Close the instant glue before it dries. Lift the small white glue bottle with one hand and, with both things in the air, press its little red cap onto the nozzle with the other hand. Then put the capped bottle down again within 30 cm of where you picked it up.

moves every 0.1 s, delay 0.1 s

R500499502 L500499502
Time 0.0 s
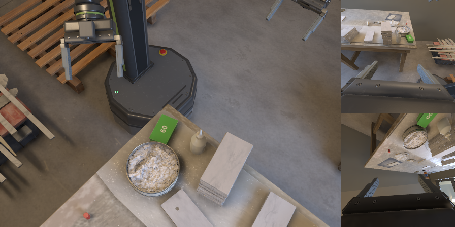C560 R455651361506557418600496505110e380623420 L581667417446557438427503568110e564650505

R501500501501502498500
R504501501502504496500
R507503501504506493500
R510504500505509491500
R511504500506511489500
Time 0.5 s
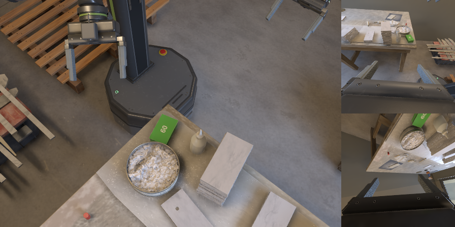C560 R457653361505560420599488498110e382626419 L581667417446557439427503568110e564650505

R512504500506512488500
R512505500506512488500
R513506500507512487500
R513505500507512487500
R513504500507511488500
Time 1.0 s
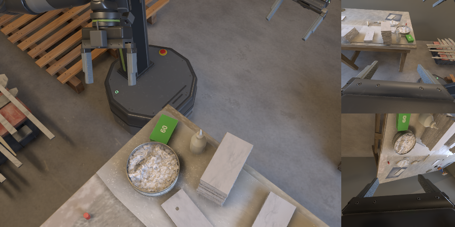C560 R464656360503569428591468472110e393636416 L581667417446557439427503568110e564650505

R513505500507512488500
R513505500506512487500
R513505500506512487500
R513505500507512488500
R513504501507511488500
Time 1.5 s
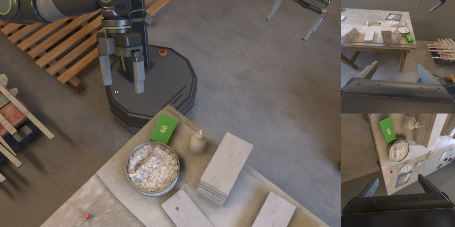C560 R472659359505577437572453448110e401641412 L581667417446557439427503568110e564650505

R513504501506511488500
R513505500506512488500
R514505500507512487500
R514504500507512487500
R514504500507512488500
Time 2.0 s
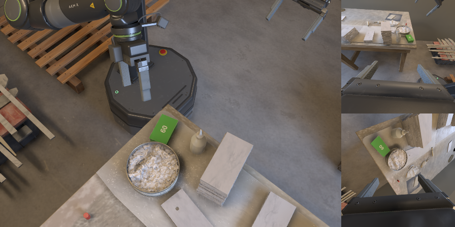C560 R479662359510584446546448428110e408643409 L581667417446557439427503568110e564650505

R514504500506511488500
R514504500506511487500
R514504500507512487500
R514504500507512488500
R514504500506511488500
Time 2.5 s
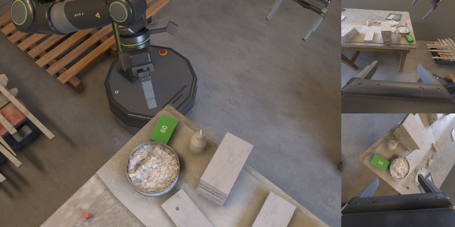C560 R487665358519587454515451414110e412644407 L581667417446557439427503568110e564650505

R514503500506511487500
R514503500507512487500
R514504500507512488500
R514504499507512488500
R515503499506512487500
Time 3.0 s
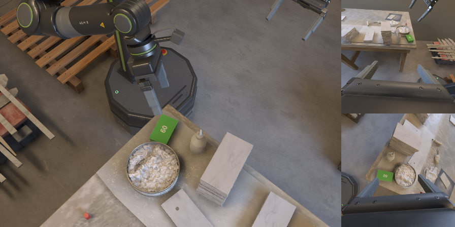C560 R495668357530587460484463408110e415645406 L581667417446557439427503568110e564650505

R514503499506512488500
R514503500506511488500
R514503500507511487500
R514503499507512487500
R514505498506512488500
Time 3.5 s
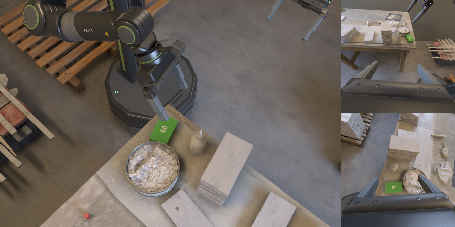C560 R503670356542583463457483411110e418648408 L581667417446557439427503568110e564650505

R514507499506511488468
R513515498505509490500
R512525497503506494460
R509527497502503497460
R506522498500501499465
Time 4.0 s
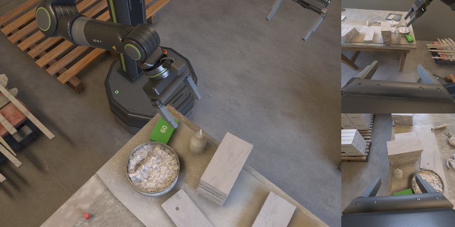C560 R511680354550579463441500419089e423653413 L581667417446557439427503568110e564650505

R503513499
R500505501500500500500
hold
hold
hold
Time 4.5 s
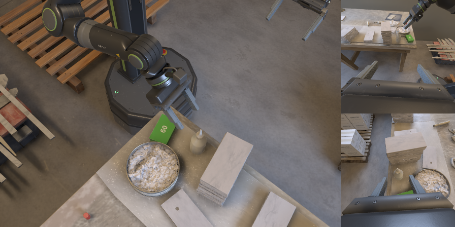C560 R512685353550579463441500420061e426655416 L581667417446557439427503568110e564650505

hold
hold
R500498502
R500497502
R500498502
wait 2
R501500501500500500497
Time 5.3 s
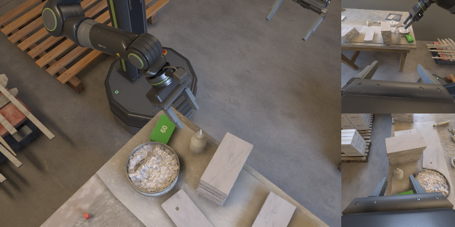C560 R512685353550579463441500420061e426655415 L581667417446557439427503568110e564650505

R505506498
R509513494
R514519491499500499493
R516522490499500499491
R513519492
